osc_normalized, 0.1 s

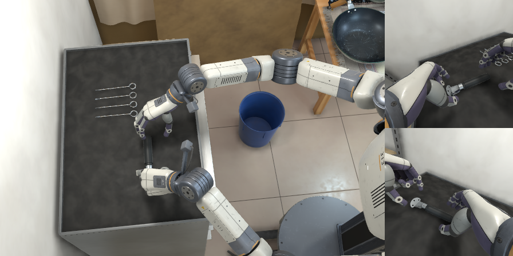R 743 -200 75, 11 42 -90, 97 17 19, 58, tips 15 10 124, 21 83 125, 4 83 125, -12 84 122, -28 86 109. L 741 -71 77, 14 -42 -90, -99 -10 -11, 36, tips 15 -12 125, 15 -82 126, 6 -44 74, -10 -40 66, -22 -39 60. Camera 609 344 1318, 1 -41 -91, -100 -2 0

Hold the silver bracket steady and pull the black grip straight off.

[0.029, 0.011, -0.021, -0.003, 0.005, 0.026, -0.21, 0.000, 0.000, 0.000, 0.000, 0.000, 0.000, 0.000, 0.000, 0.000, 0.000, 0.000, 0.000, 0.000, 0.000, 0.000, 0.005, -0.004, -0.024, 0.000, 0.000, 0.000, 0.25, 0.000, 0.000, 0.000, 0.000, 0.000, 0.000, 0.000, 0.000, 0.000, 0.000, 0.000, 0.000, 0.000, 0.000, 0.000]
